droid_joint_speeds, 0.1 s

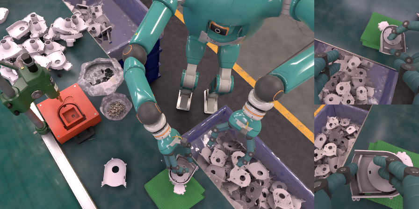R joints 94 44 -29 62 -99 69 -134, 751 -111 81, 39 60 -70, 90 -42 14, 28, tips 0 -23 146, 12 18 146, -12 26 148. L joints 144 44 -104 70 -77 51 -59, 723 0 182, 51 -27 -81, -45 -89 1, 87, tips 0 53 146, 12 -51 147, -12 -52 147. Torso joints 317. Camera 1014 -186 958, -48 -6 -88, -14 99 2

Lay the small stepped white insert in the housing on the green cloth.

[0.02, 0.01, 0.01, -0.03, 0.01, 0.02, -0.02, 0.80, 0.000, -0.010, 0.000, 0.000, 0.000, 0.000, 0.000, 0.030, 0.010, 0.00, 0.00, 0.00, 0.00, 0.00, 0.00, 0.00, 0.30, 0.000, 0.000, 0.000, 0.000, 0.000, 0.000, 0.000, 0.000, 0.000, 0.000]
